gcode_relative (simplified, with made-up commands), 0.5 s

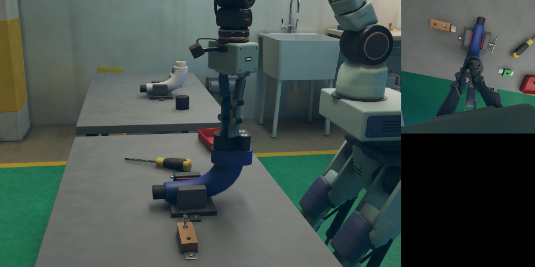R 453 248 190, 0 1 -100, 47 -88 0, 14. Base. Camera 662 1175 476, -15 -94 -30, -99 15 2

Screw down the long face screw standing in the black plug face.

G91 G1 X0.1 Y0.1 Z2.3 A-0.2 B-0.1 C-47.9 S0.0
